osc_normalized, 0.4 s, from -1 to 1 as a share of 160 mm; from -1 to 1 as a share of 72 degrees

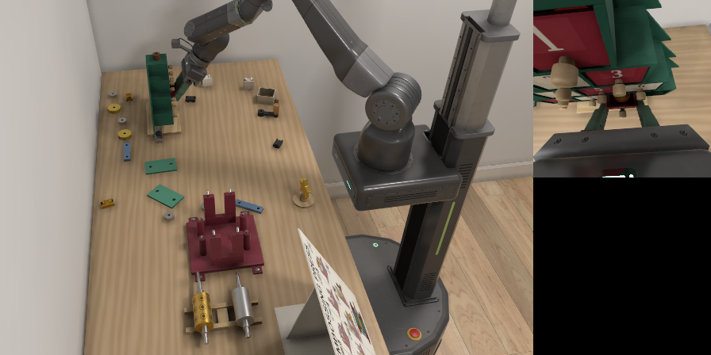R 608 -420 84, 57 -1 -82, -1 -100 1, 49. Base. Camera 627 1134 1097, -15 -73 -67, -98 19 2

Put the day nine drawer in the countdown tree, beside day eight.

[0.002, 0.001, -0.002, 0.001, 0.002, 0.000, -0.09, 0.000, 0.000, 0.000]
